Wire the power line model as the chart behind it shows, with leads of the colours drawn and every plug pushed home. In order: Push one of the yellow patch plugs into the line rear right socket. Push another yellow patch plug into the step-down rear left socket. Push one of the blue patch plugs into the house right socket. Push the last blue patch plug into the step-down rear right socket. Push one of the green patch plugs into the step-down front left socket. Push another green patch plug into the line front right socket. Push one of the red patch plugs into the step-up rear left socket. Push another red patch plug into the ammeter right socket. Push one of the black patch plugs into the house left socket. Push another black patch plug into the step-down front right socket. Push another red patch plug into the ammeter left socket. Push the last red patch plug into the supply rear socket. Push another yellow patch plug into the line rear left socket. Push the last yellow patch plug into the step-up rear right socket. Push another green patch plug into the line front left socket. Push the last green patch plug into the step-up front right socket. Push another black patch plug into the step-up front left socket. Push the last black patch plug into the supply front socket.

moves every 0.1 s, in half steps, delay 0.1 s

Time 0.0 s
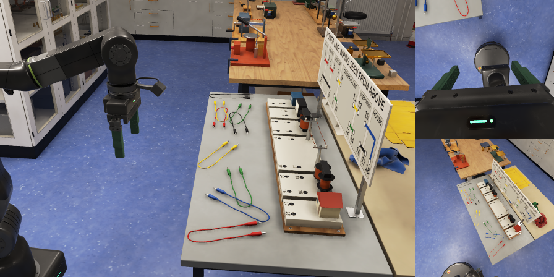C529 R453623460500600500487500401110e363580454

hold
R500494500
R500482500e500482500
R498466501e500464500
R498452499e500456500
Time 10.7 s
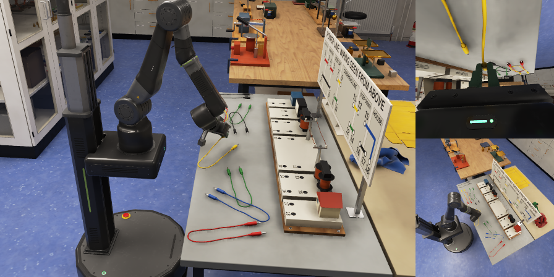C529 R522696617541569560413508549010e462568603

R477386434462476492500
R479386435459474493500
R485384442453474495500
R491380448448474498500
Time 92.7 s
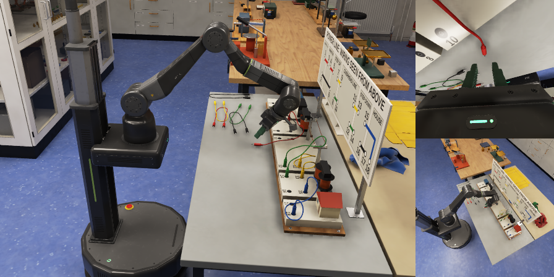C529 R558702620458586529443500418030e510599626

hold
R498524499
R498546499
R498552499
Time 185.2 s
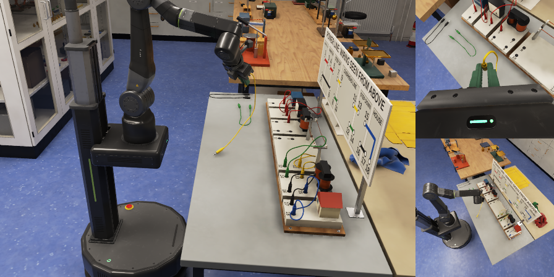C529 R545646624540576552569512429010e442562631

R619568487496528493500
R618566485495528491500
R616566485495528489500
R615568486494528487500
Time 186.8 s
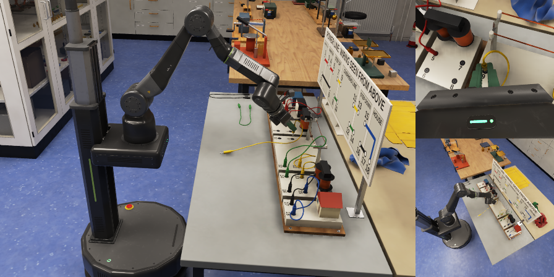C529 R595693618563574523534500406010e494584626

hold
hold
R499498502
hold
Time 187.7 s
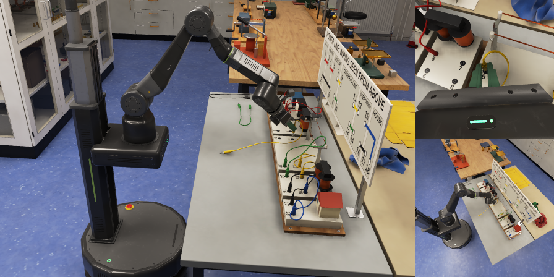C529 R595693618563574523534500406010e494584626

R498516501
R498510501
R498508501
R498508501
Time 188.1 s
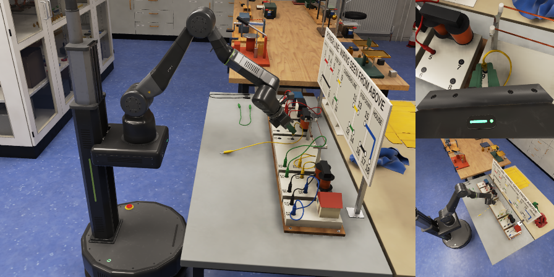C529 R595696618563574523534500406010e496585626

R498508501
R498508501498500501500
R498510501
R498514501
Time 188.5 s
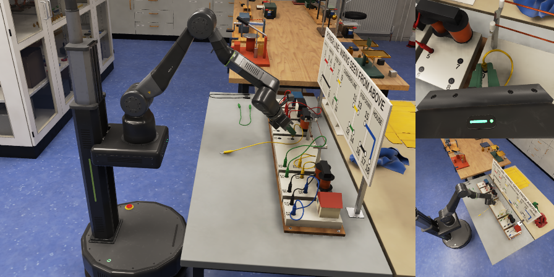C529 R595698618563574523534500406010e496586626

R498520501499500502500
R498520501
R498522501
R498526501
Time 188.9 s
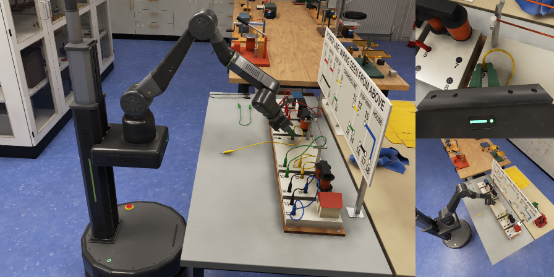C529 R595700618564574522534499406010e498587625

R498524501
hold
R498518501
hold
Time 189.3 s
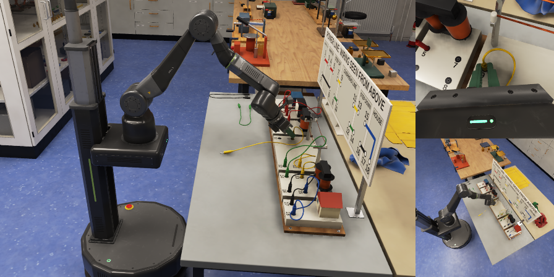C529 R595701618564573522534499406010e498588625

R498516501
R498508501
R498500501499500504520
R498500501499500504500
hold
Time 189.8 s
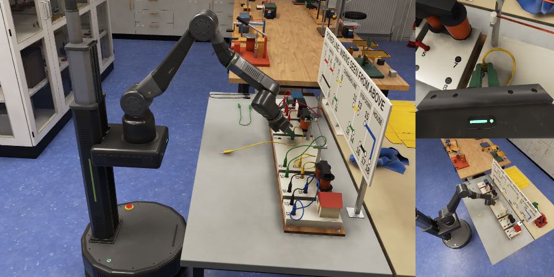C529 R595701618563574523534500406012e498588625

R498498501
R496492499
R489476497
R479456493499500498500
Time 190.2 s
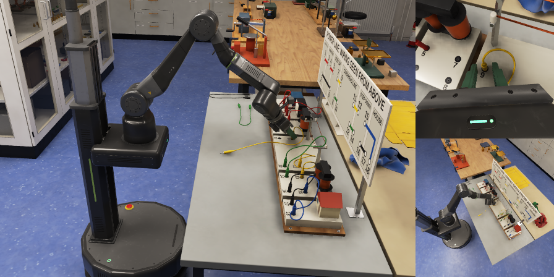C529 R595700618562575522534500406030e497586625

R462432490
R446418486
R424412482499498504500
R405416481499496513500
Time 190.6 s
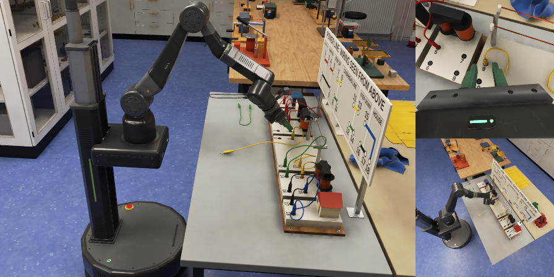C529 R588688616563574522534499406030e487579626

R388432480499496525500
R377452477496494537500
R372480474491494548500
R374504476489496555500
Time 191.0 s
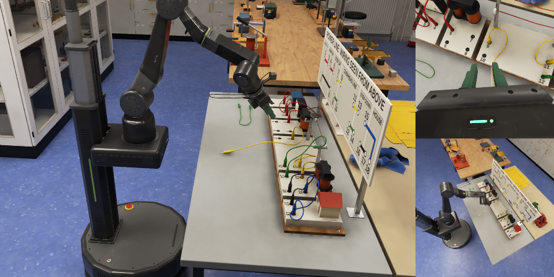C529 R565673612550584523537504407030e467569627

R390528479486498560500
R410542482484498561500
R430552487482496561500
R443554491480496560500
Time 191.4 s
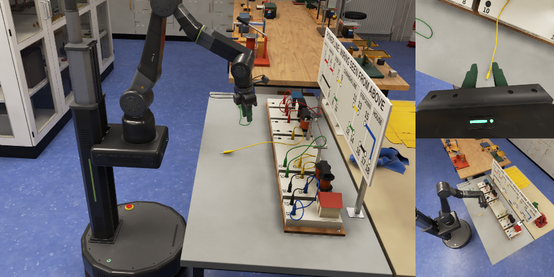C529 R542678607511598515536510407030e464568628

R454554492477496559500
R460554493475494557500
R467552495472492556500
R472548496470492554500
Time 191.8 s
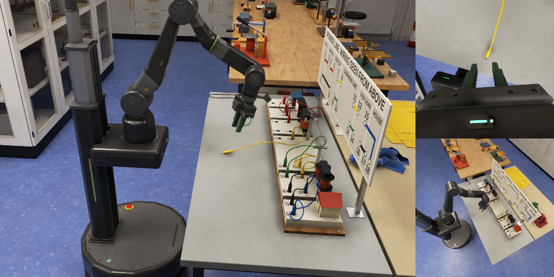C529 R531690605464593497534510407030e487578631

R474544497470492548500
R479538498472492541500
R483530499478494531500
R489520499483496521500
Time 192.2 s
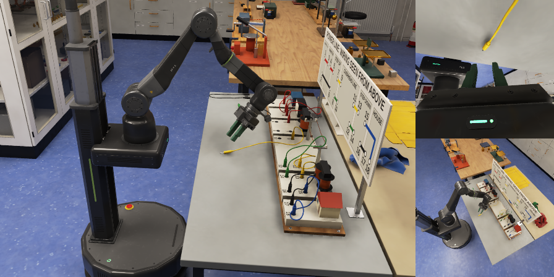C529 R527698604439576478537503407030e500588634

R494510500491498511500
hold
hold
hold
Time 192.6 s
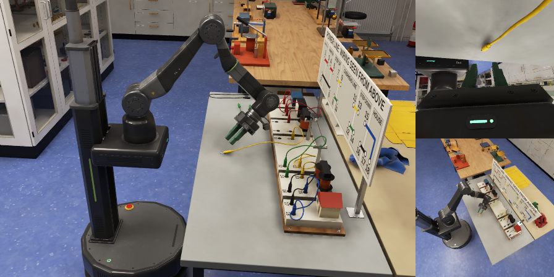C529 R525701604432567471539500408030e506594636

R498498499500508500500
R497498497499518498500
R496500495499528498500
R496500495499536498500
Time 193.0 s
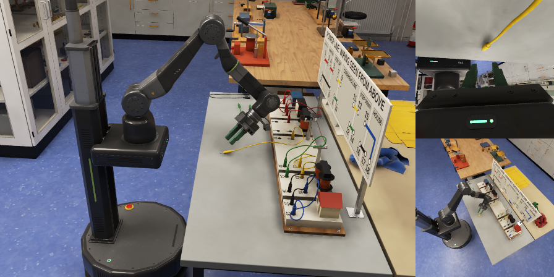C529 R525701604430567477530499405030e506594633

R498500494500540500500
R498498494502540499500
R497498497502534501500
R498498499501524502500
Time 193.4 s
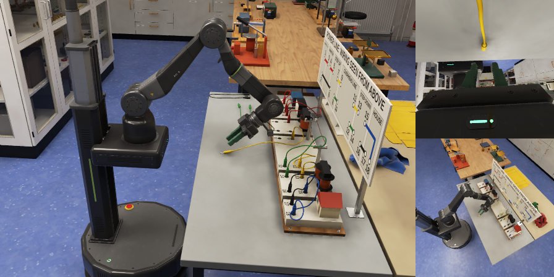C529 R525701603426568496506500400030e507596628

hold
R498500501500504500500
hold
hold
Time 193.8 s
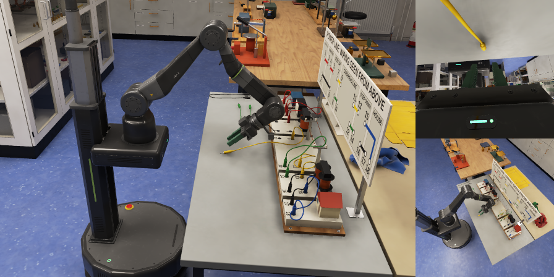C529 R525701603426567504494500400030e508597625

R498522501500496500500
R498546501500494500500
R498552501500494500500
R500542500
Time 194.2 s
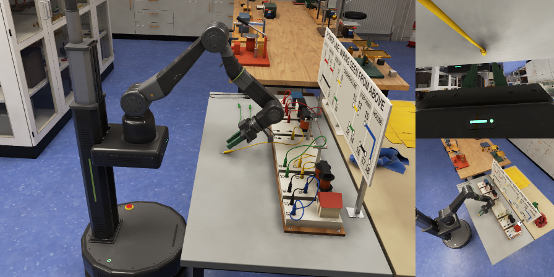C529 R525706603426567503496500400030e510599625

R498530501
R498518501
R498508501
hold
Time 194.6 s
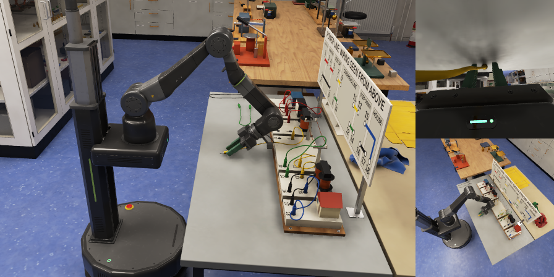C529 R525713603426567502498500400030e513603625

hold
R499500498500500500470
hold
R498500501
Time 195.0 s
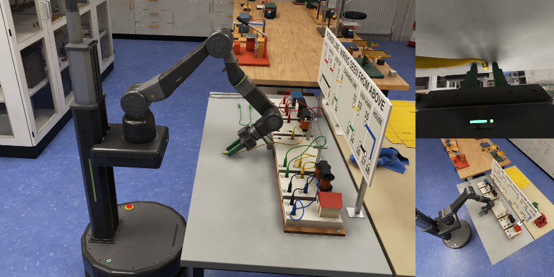C529 R525714603426567502498500400030e514604625

hold
hold
hold
hold
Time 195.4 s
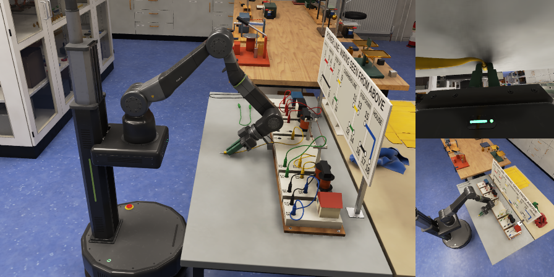C529 R525714603426567502498500400011e514604625

hold
R503478503497498497500
R510456505494498493500
R520430513484496480500
R530416518474494468500
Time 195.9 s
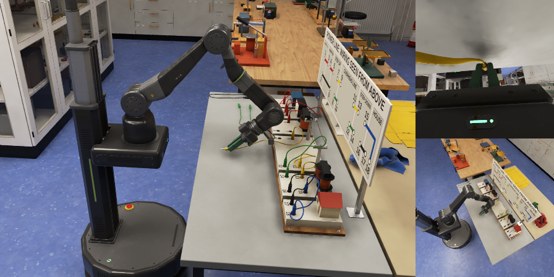C529 R527708603428570498499497400011e511600626

R540410524467494457500
R549416527465494452500
R559428533469496449500
R567440537470496446500
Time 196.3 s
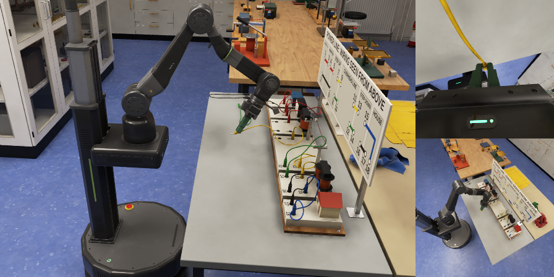C529 R538688610458587475497471404011e491581638

R574456539474498445500
R579468542476500444500
R583478543481502441500
R585486544487504439500
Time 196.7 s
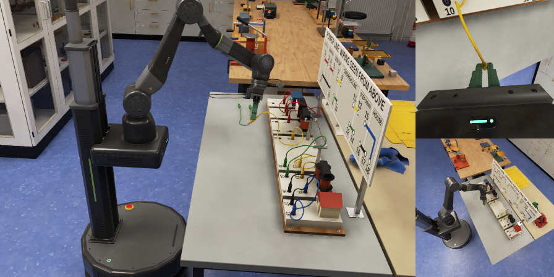C529 R553681617490591459484458411011e483577643

R589490543493504438500
R593492542499504438500
R598494543508504440500
R599498542515504442500
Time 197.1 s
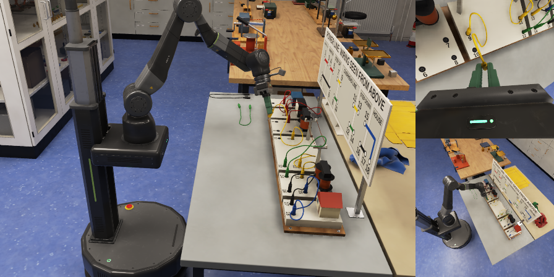C529 R575679628533583456461469413011e482577648

R599510542522504446500
R594524538524502454500
R567542524521502471500
R536556510515502485500
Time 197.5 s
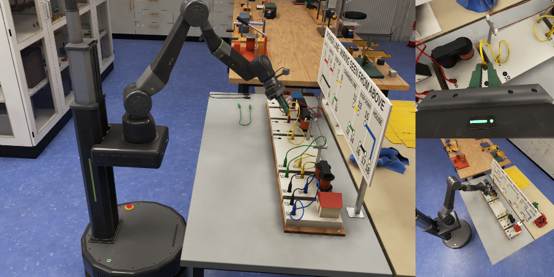C529 R594683636557575466453496412011e491582649

R513554502
R504546499
R499528496502500499500
hold
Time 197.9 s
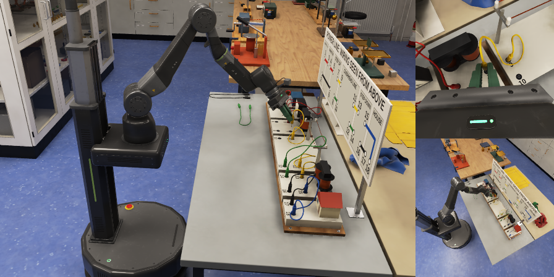C529 R597693636559575468453500412011e497587648

hold
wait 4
R499498498
hold
hold
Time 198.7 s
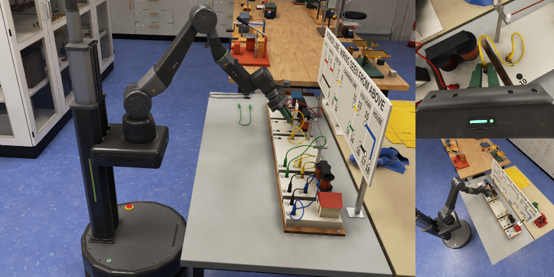C529 R597693636559575469453500412011e497587648

hold
R496508499
R496516499
R496516499
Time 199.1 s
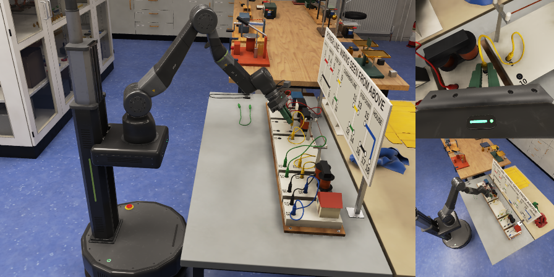C529 R596695636558575469452500412011e498587648

R498510499
R498508499
R498508499
R498508501
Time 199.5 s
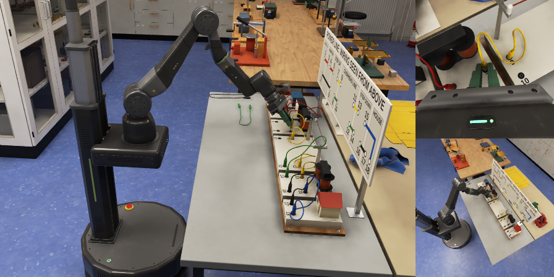C529 R596697636558575469453500412011e499588648

R498510501
R498512499
R498514499501500502500
R499518498
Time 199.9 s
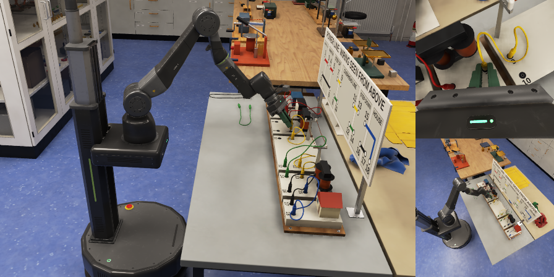C529 R596699636559575469453500412011e500589648

R499518498
R498522499501500502500
R498526499
R499526498
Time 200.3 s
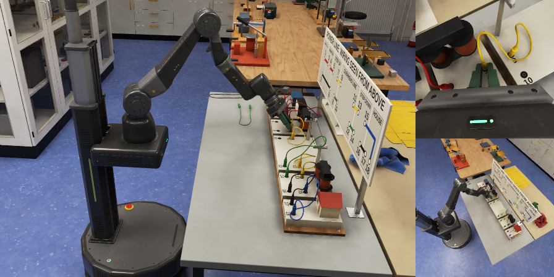C529 R596701636559575468452500412011e501590648

hold
hold
hold
R498510499
R498502499503500503519
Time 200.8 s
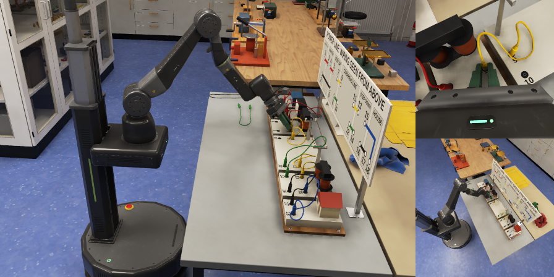C529 R596701636559574468452500412011e502591648

R498500499
hold
hold
hold
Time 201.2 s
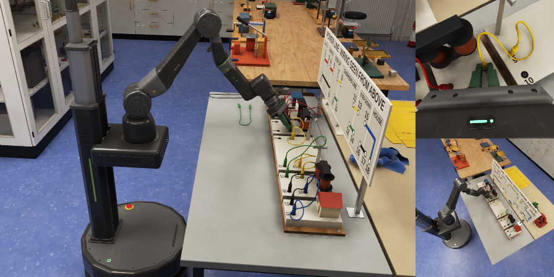C529 R596701636558575469452500412014e501591648

hold
R496494499
R490476503498500501500
R482454509
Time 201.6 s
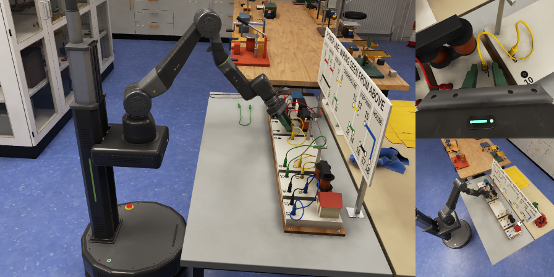C529 R596700636558575468452500412030e500589648

R471428523498500501500
R463408538
R462398557510504497500
R463398575524510495500
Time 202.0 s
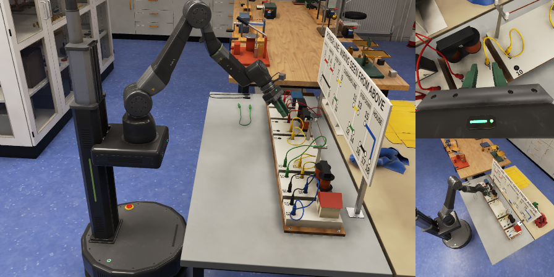C529 R589682644558576470452502412030e486579651

R462404592537514498500
R457414604546516499500
R453430613553516504500
R450448623557514511500
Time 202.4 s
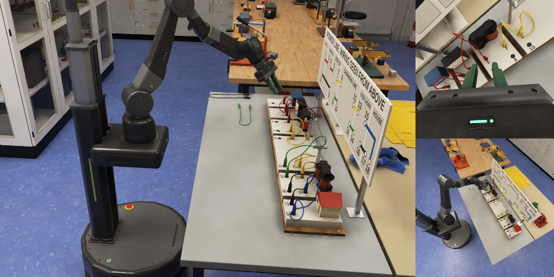C529 R582665662557581485444525421030e473573653

R449470627559512516500
R449492627559510523500
R451516618556510530500
R454534609554510535500
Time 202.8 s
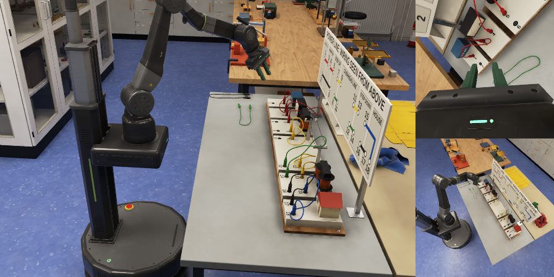C529 R570662692543588520431547445030e465570655

R462552594548514538500
R471568579547516541500
R476580563543520542500
R483584549541524542500
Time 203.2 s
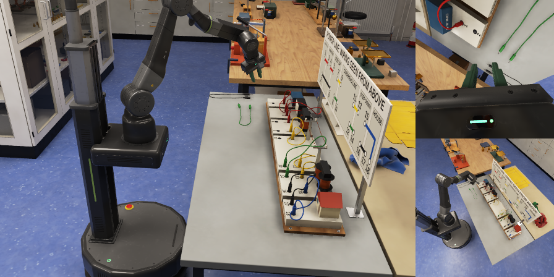C529 R564673709525587543416542466030e471573659

R486584537540526545500
R489584528539528543500
R493580521536528540500
R494574514531526537500
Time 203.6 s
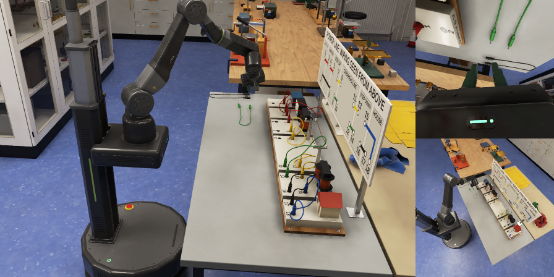C529 R561692718509575565401516495030e489584662

R496558509525522528500
R495540505516516520500
R496520501509508510500
R498506499503504503500
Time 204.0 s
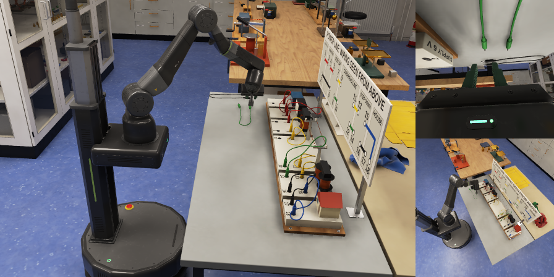C529 R560701720506567574400500508030e497590662

hold
hold
R497524497
R497546497
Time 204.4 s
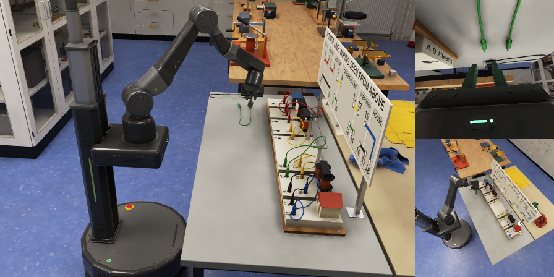C529 R560703720507567574400500509030e498591662

R498552499
R498542499
R497528497
R497518497
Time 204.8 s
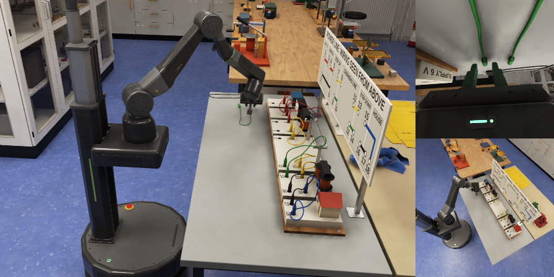C529 R560712720507567574400500509030e502595663

R498508499
hold
hold
R498500499500500500470
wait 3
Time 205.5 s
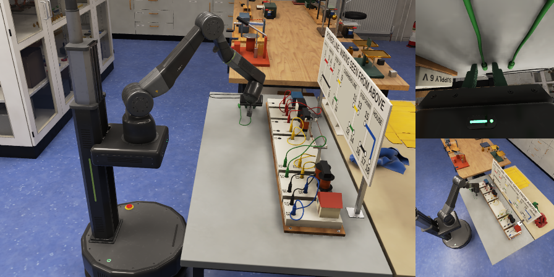C529 R560714719507567574400500509030e503597664

hold
hold
hold
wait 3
R498478499499498498500
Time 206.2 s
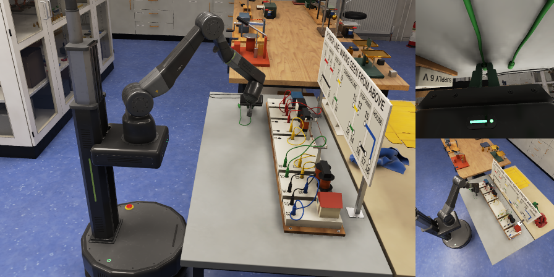C529 R560714719507567574400500509010e503597664

R499454496499496496500
R499422488493486483500
R497406476487474468500
R493396460482466459500
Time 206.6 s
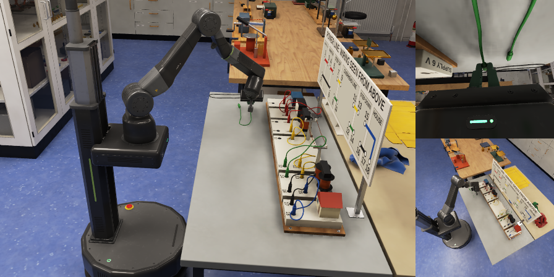C529 R560705718507568573400505504010e498591662

R490396451478464459500
R488400445476464459500
R489406447473464458500
R488410451473464458500
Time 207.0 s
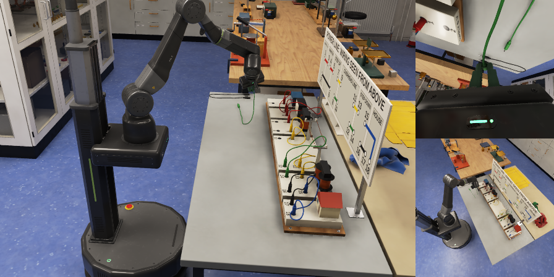C529 R558684709511576564409533476010e482578656

R487410456471464458500
R486412458471464458500
R487412462472462460500
R486412466470462461500
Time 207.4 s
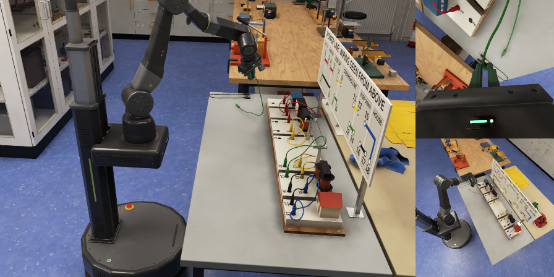C529 R556665699520583552433550446010e465569651

R485412471470464461500
R484410473470464461500
R482410474468464461500
R481410476468464461500
